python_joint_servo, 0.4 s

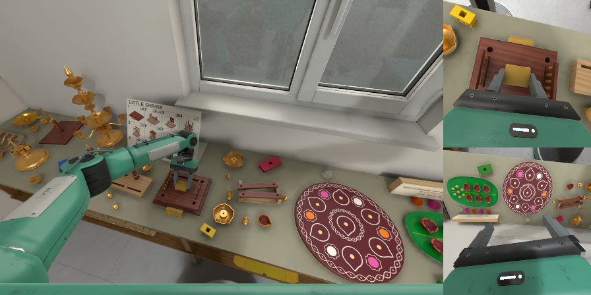R joints 23 117 -17 105 116 -91 6, 394 -589 517, 0 0 -100, 0 100 0, 110. L joints 62 19 -87 58 86 -102 25, 570 175 61, -56 14 -82, 25 97 -1, 52. Torso joints 743. Base. Head 0 47. Camera 135 -3 774, 68 0 -73, 0 -100 0
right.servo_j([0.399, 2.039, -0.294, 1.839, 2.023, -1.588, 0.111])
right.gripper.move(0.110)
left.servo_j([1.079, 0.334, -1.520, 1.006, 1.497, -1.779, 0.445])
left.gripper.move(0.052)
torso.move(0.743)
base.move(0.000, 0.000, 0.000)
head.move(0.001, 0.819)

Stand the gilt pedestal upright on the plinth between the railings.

left.servo_j([1.075, 0.329, -1.521, 0.995, 1.492, -1.773, 0.439])
left.gripper.move(0.042)
head.move(-0.001, 0.819)
